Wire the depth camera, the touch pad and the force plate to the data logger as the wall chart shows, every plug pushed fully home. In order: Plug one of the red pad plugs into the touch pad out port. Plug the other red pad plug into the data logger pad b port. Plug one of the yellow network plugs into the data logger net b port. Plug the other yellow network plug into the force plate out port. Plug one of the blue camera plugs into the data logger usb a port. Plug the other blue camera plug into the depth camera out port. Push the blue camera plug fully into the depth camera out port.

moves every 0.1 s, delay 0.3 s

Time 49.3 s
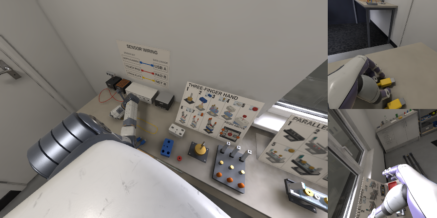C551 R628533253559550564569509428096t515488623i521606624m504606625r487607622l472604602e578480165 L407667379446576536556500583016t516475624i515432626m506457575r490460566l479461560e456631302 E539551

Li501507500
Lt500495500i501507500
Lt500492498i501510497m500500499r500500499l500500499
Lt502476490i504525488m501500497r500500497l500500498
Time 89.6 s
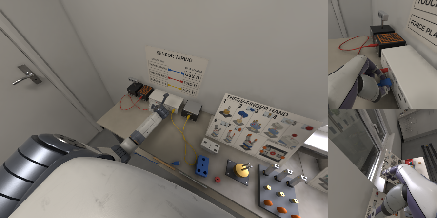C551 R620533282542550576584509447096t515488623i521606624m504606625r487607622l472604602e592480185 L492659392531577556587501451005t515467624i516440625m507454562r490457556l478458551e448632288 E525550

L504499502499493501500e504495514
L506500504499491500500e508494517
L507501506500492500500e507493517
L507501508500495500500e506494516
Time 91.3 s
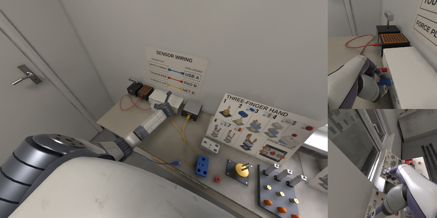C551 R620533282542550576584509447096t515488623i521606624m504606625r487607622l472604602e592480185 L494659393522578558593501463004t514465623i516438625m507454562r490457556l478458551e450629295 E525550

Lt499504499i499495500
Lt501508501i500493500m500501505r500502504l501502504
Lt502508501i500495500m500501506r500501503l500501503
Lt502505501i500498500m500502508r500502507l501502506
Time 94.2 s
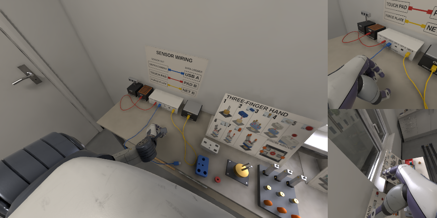C551 R620533282542550576584509447096t515488623i521606624m504606625r487607622l472604602e592480185 L501647325556577529546500411017t515476624i515430625m506457574r490460566l479461559e407623262 E525550

L512506446500518499500e483486490
L511510450500517499500
L508514457500515499500
L506515466500512500500
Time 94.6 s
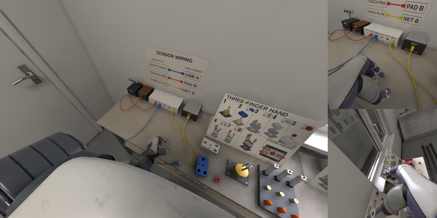C551 R620533282542550576584509447096t515488623i521606624m504606625r487607622l472604602e592480185 L506649304562577515523500403017t515476624i515430625m506457574r490460566l479461559e400617257 E525550

L503513475500508500500
L502508484500505500500
L501504493
hold
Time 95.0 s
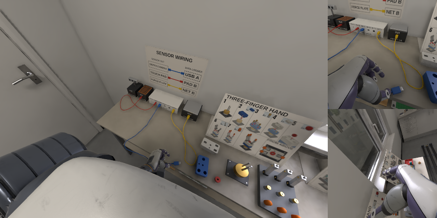C551 R620533282542550576584509447096t515488623i521606624m504606625r487607622l472604602e592480185 L508654290564577505507501400017t515476624i515430625m506457574r490460566l479461559e397614254 E525550

hold
hold
L506505502
L512511505500499500500
L518518507499498500500
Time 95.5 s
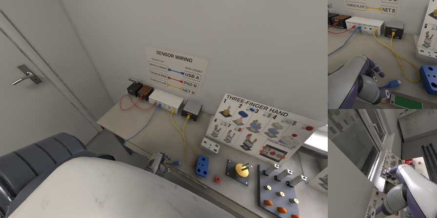C551 R620533282542550576584509447096t515488623i521606624m504606625r487607622l472604602e592480185 L509655288564577504505500400017t515476624i515430625m506457574r490460566l479461559e396614254 E525550

L520521508499498500500e523518501
L518522507e521515502
L513520505500499500500e516511501
L507515502e509506499
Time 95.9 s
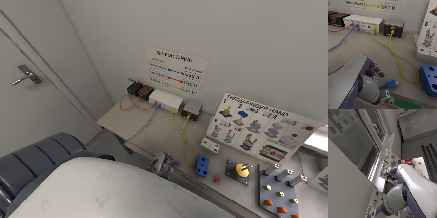C551 R620533282542550576584509447096t515488623i521606624m504606625r487607622l472604602e592480185 L513659290564577504507500400017t515476624i515430625m506457574r490460566l479461559e400617253 E525550

L504511501e505503500
hold
hold
hold
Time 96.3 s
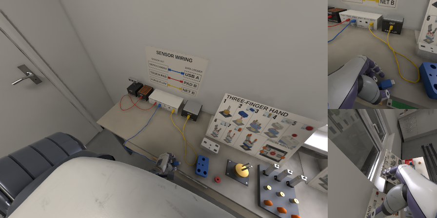C551 R620533282542550576584509447096t515488623i521606624m504606625r487607622l472604602e592480185 L518666291564577505508500400017t515476624i515430625m506457574r490460566l479461559e407622253 E525550

Lt500495500i500505500
L500500499500499500500
Li500505500
L500500500t499495500i500505500
Li500505500
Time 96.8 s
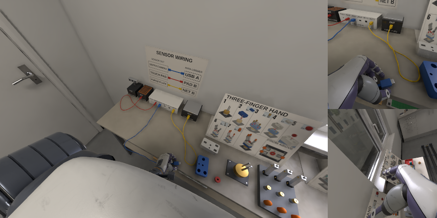C551 R620533282542550576584509447096t515488623i521606624m504606625r487607622l472604602e592480185 L518667292564577505508500400015t516474624i515432625m506457574r490460566l479461559e407622254 E525550

Lt499496500i500505500
Lt499500500
Lt501484495i503515495m500500499r500500499l500500499
L500498500t503468486i506530485m500500497r500500497l500500497
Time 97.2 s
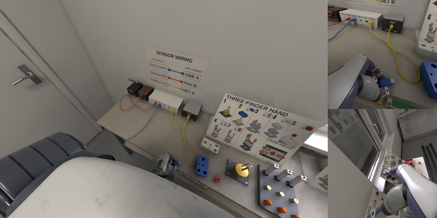C551 R620533282542550576584509447096t515488623i521606624m504606625r487607622l472604602e592480185 L518667291564577505509500400007t516470625i515438626m506457574r490460566l479461559e407622253 E525550

L500493501t503465484i506532484l501500497
L498483504500498500500t503474489i504523489m500500497r500500497
L495475511500495500500t502481493i503518493m500500497r500500497l501499498
L490473525500492500500m500500497l500500498
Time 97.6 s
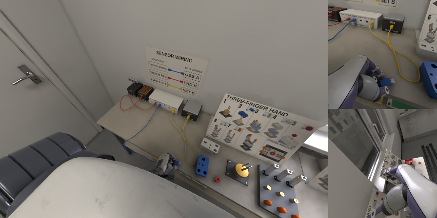C551 R620533282542550576584509447096t515488623i521606624m504606625r487607622l472604602e592480185 L518666292564577505509500400004t515468624i516440625m506457572r490460564l479461557e407622253 E525550

L484476540500491500500m500500497r500500497l500500498e495499517
L478481549500491500500m500500497r500499497l500500498e491496524
L473486550500490500500e487493525
L468492549500490500500m500500497r500499497l500499498
